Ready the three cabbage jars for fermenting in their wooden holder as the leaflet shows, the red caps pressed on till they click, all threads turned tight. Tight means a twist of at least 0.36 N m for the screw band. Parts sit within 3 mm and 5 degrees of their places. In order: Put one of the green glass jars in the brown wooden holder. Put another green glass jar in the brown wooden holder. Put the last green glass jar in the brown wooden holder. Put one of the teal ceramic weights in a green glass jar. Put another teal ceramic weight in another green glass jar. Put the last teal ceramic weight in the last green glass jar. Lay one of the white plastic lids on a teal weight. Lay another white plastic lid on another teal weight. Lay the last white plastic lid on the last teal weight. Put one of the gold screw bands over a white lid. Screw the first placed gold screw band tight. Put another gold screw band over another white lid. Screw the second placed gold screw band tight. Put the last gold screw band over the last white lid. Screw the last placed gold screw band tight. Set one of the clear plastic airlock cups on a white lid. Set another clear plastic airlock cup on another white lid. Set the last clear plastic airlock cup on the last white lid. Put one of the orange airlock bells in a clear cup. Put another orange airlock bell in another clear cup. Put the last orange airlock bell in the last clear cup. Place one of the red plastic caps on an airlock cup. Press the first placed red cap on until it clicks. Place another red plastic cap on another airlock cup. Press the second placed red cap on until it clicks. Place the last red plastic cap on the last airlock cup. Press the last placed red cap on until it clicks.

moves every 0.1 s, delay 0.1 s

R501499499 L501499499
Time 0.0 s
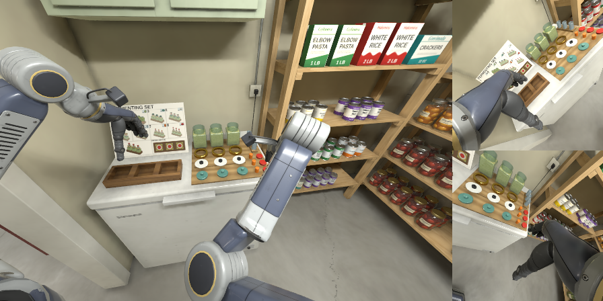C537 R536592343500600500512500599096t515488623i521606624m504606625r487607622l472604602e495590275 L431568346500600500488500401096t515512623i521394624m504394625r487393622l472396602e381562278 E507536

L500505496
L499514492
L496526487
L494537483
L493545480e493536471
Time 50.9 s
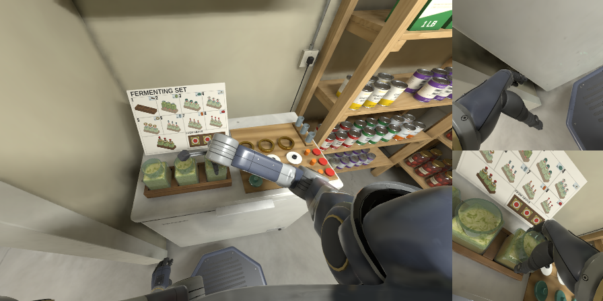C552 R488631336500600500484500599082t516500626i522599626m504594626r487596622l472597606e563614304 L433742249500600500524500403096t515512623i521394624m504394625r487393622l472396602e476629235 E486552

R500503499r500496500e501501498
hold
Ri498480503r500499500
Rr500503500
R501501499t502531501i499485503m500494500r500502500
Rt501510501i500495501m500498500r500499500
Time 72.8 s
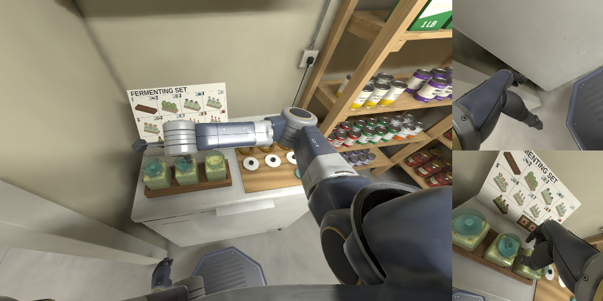C552 R470614332500600500485500599019t515523624i515571625m507543570r490540561l479539555e548577327 L433742249500600500524500403096t515512623i521394624m504394625r487393622l472396602e476629235 E486552

R553504502m500500502r500500502l500500502
R553505502r500500502
R552506501l500500502e558507475
R552508501e558504468
R552510501e557505460
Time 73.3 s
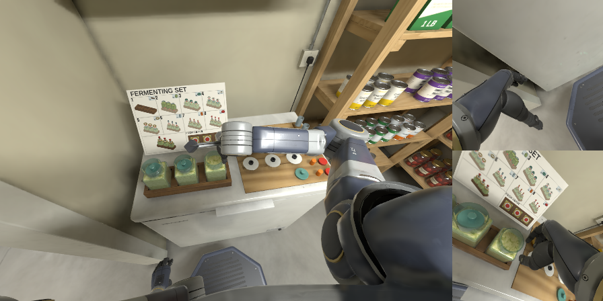C552 R499616333499600500485500599019t515523624i515571625m506543574r490540566l478539559e580581318 L433742249500600500524500403096t515512623i521394624m504394625r487393622l472396602e476629235 E486552

R551512502l501500500e554505453
R551513502e550504446
R551515502e543502440
R550517501e537500436
R549517501
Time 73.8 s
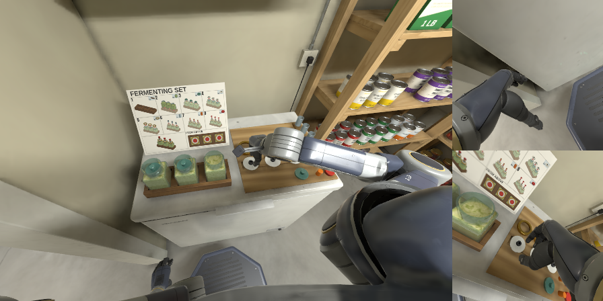C552 R528623335500600500485500599019t515523624i515571625m506543574r490540566l479539559e608583291 L433742249500600500524500403096t515512623i521394624m504394625r487393622l472396602e476629235 E486552

R549517501
R550518502
R550518502e510487449
R549517501
R549517501
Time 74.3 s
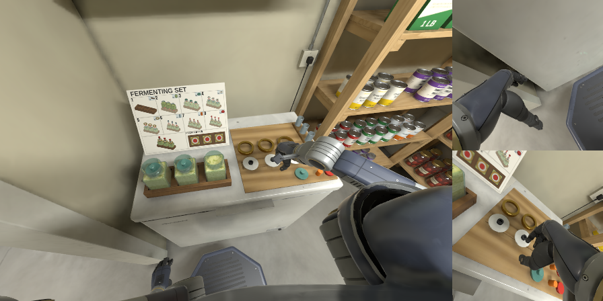C552 R555634336500600500485500599019t515523624i515571625m506543574r490540566l479539559e619580258 L433742249500600500524500403096t515512623i521394624m504394625r487393622l472396602e476629235 E486552

R548517501e505467478
R545516501e506453494
R535512501e504458502
R523507501500500500500e501470507
R511502500e500483506
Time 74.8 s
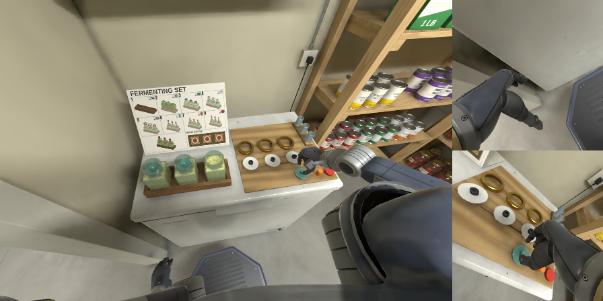C552 R580642337500600500485500599019t515524624i515571625m506543574r490540566l479539559e621563248 L433742249500600500524500403096t515512623i521394624m504394625r487393622l472396602e476628235 E486552

hold
hold
hold
hold
hold
R497500499
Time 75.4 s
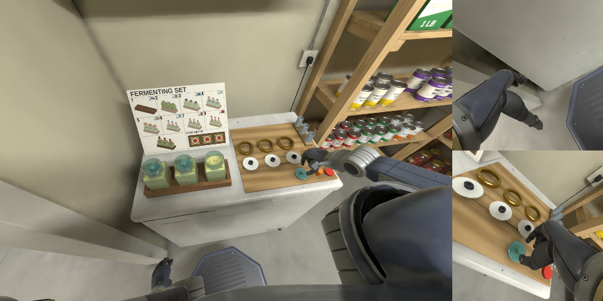C552 R583644337500600500485500599019t515524624i515571625m506543574r490540566l479539559e621559250 L433742249500600500524500403096t515512623i521394624m504394625r487393622l472396602e475629235 E486552

hold
R498499499
hold
hold
R500506499
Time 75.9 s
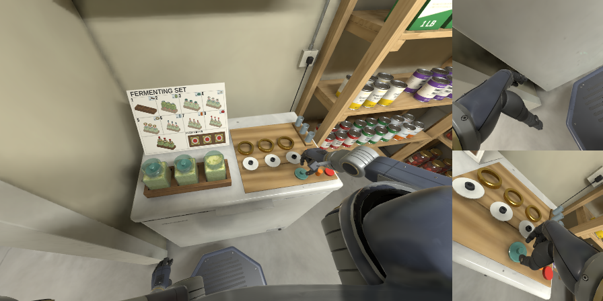C552 R582644337500600500485500599019t515524624i515571625m506543574r490540566l479539559e621559250 L433742249500600500524500403096t515512623i521394624m504394625r487393622l472396602e476629235 E486552

R501514500
R501517500
R500514499
R500508499
hold
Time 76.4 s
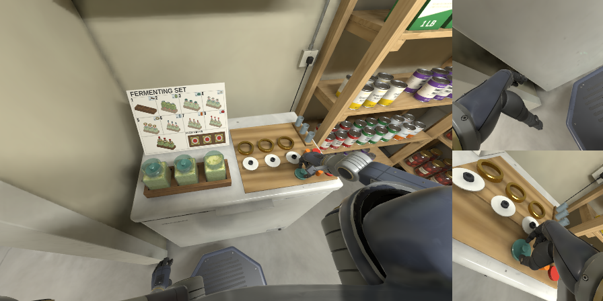C552 R583651337500600500485500599019t515524624i515571625m506543574r490540566l479539559e621565250 L433742249500600500524500403096t515512623i521394624m504394625r487393622l472396602e475629235 E486552

hold
Rt500505500i500496500
Rt500512500i501488500
hold
Rt501508498i501492498
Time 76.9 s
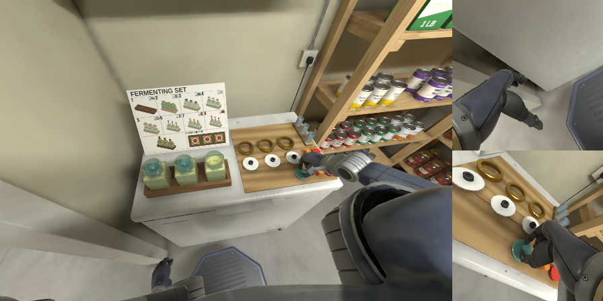C552 R583651338500600500485500599008t515531625i515564626m506543574r490540566l479539559e621566250 L433742249500600500524500403096t515512623i521394624m504394625r487393622l472396602e476629235 E486552

Rt502514495i502488495m500500497r500500497l500500498
Rt502519493i503483493
R498498499m500500497r500500497l501500497
R495490499i502483494m500500497r500500497
R489482499t501511496i501489496m500500497l501501498
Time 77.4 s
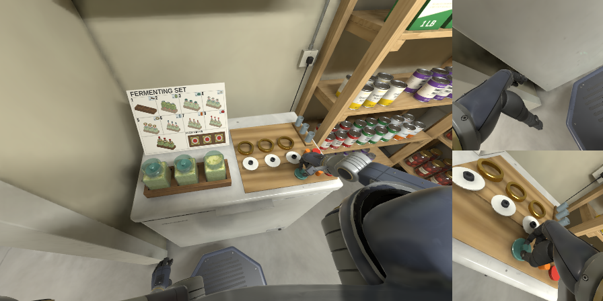C552 R582650337500600500485500599004t515534624i517561625m506544571r490540563l479539557e621565250 L433742249500600500524500403096t515512623i521394624m504394625r487393622l472396602e475629235 E486552

R473478499t500506498i500494498m500500497r500500497l500500498
R458476499t501507498i501493498m500500497l500500498
R451476499t501510497i501490497m500500497r500501497l500500498e499513521
R450477499t501512496i502488496m500500497l500501498e499511529
R449477498t501514496i502486496m500500497r500501498l500501498e496512537
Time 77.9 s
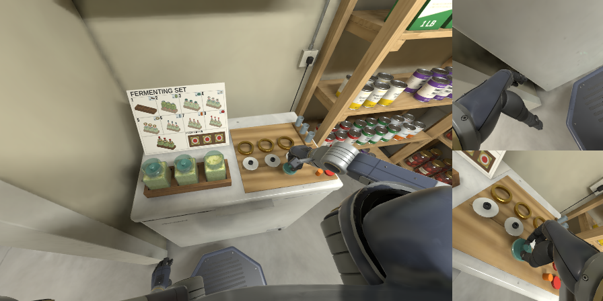C552 R564638337500600500485500599004t515533624i516561625m506544566r490541559l479540553e621568254 L433742249500600500524500403096t515512623i521394624m504394625r487393622l472396602e476629235 E486552

R449477498t501516495i502485495m500501498r500501498e493510545
R449478498t502518494i503483494l500501499e489507552
R450478498m500501499r500501499l500501499e482505557
R450477498t502518494i503482493r499501499e475503560
R449477498e470500561
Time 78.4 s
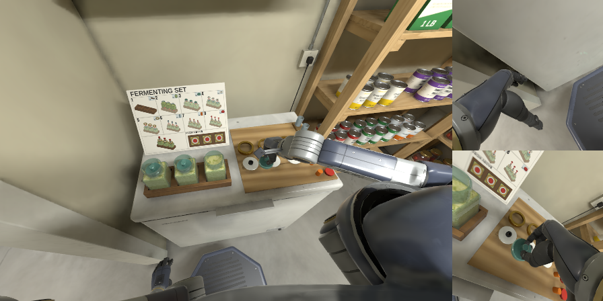C552 R536626337500600500485500599004t515534624i516561625m506545563r490542556l478541551e616573280 L433742249500600500524500403096t515512623i521394624m504394625r487393622l472396602e476629235 E486552

R449477498e463496560
R449478498e455494557
R448480498e449492552
R448482498e446492545
R448489498e444494537
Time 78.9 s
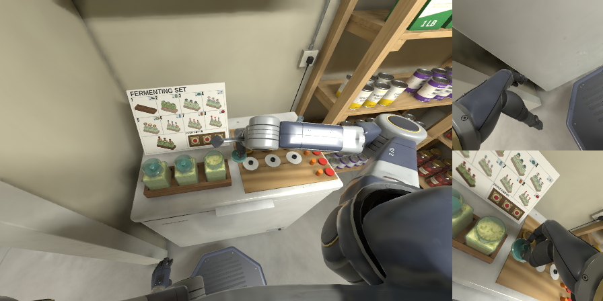C552 R509615336500600500485500599004t515534624i516561625m507545563r490543556l478542551e594571311 L433742249500600500524500403096t515512623i521394624m504394625r487393622l472396602e476629235 E486552

R450497497e446498528
R461501497e457500518
R474503498e472501510
R488501499e486502504
Re498498501
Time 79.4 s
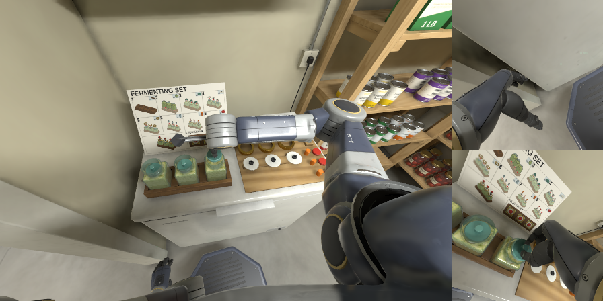C552 R488614336501600500485501599004t515534624i516561625m507545563r490543556l478542551e570569325 L433742249500600500524500403096t515512623i521394624m504394625r487393622l472396602e476629235 E486552

hold
hold
hold
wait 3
R501500499
hold
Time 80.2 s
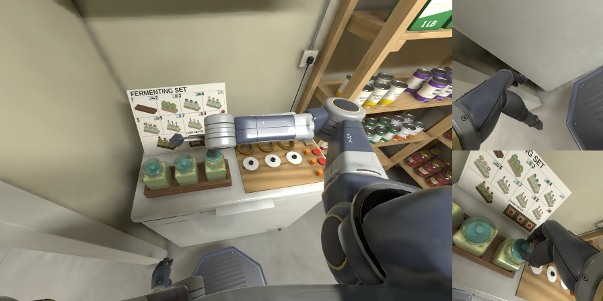C552 R488614336500600500485500599004t515534624i516561625m507545563r490543556l478542551e569569325 L433742249500600500524500403096t515512623i521394624m504394625r487393622l472396602e476629235 E486552

hold
hold
R500505498
R500511498
R500516498
